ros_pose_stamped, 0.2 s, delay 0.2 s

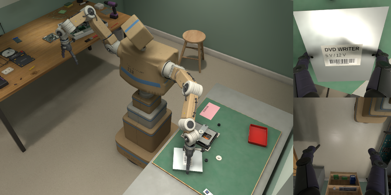R 309 -469 267, 0 0 -100, 0 100 0, 126, tips 0 -74 146, 0 74 147. L 406 601 27, 0 0 -100, 87 49 0, 126, tips 0 84 141, 0 -83 141. Base. Camera 1207 914 1386, -57 -43 -70, -59 81 -2
right_pose: {position: {x: 0.3089, y: -0.4686, z: 0.2674}, orientation: {x: 0.000, y: -1.000, z: 0.000, w: 0.001}}
right_gripper: {position: 0.1261}
right_thumb: {thumb_x: 0.0000, thumb_y: -0.0744, thumb_z: 0.1461}
right_index: {index_x: 0.0000, index_y: 0.0736, index_z: 0.1467}
left_pose: {position: {x: 0.4056, y: 0.6007, z: 0.0275}, orientation: {x: 0.507, y: 0.862, z: 0.001, w: 0.001}}
left_gripper: {position: 0.1261}
left_thumb: {thumb_x: 0.0000, thumb_y: 0.0837, thumb_z: 0.1406}
left_index: {index_x: 0.0000, index_y: -0.0831, index_z: 0.1411}
base: {forward: 0.0000, left: 0.0000, turn_left: 0.000}

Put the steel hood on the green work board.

right_pose: {position: {x: 0.3093, y: -0.4682, z: 0.2675}, orientation: {x: 0.000, y: -1.000, z: 0.000, w: 0.001}}
left_pose: {position: {x: 0.4052, y: 0.6008, z: 0.0528}, orientation: {x: 0.508, y: 0.862, z: 0.000, w: 0.000}}
left_thumb: {thumb_x: 0.0000, thumb_y: 0.0916, thumb_z: 0.1340}
left_index: {index_x: 0.0000, index_y: -0.0908, index_z: 0.1351}
